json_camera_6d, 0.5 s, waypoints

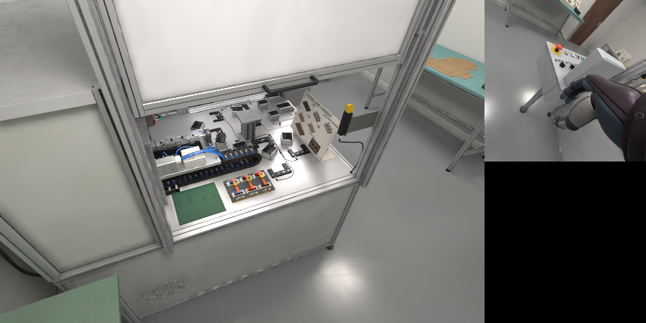R 52 -1074 2723, 2 72 70, 91 28 -31, 32, tips 12 17 104, 20 62 105, 5 62 105, -8 33 56, -18 33 50. Base. Camera 1252, 0 -72 -69
{"arm": {"position": [0.052, -1.074, 2.723], "rotation": [0.412, -0.641, 0.647, 0.911, 0.278, -0.305], "gripper": 0.032, "thumb": [0.012, 0.017, 0.104], "index": [0.020, 0.062, 0.105], "middle": [0.005, 0.062, 0.105], "ring": [-0.008, 0.033, 0.056], "little": [-0.018, 0.033, 0.050]}, "base": [0.000, 0.000, 0.000]}

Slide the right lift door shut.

{"arm": {"position": [0.052, -1.074, 2.723], "rotation": [0.412, -0.640, 0.648, 0.911, 0.278, -0.305], "gripper": 0.032, "thumb": [0.012, 0.017, 0.104], "index": [0.020, 0.062, 0.105], "middle": [0.005, 0.062, 0.105], "ring": [-0.008, 0.033, 0.055], "little": [-0.018, 0.033, 0.049]}, "base": [-0.014, 0.009, -0.001]}
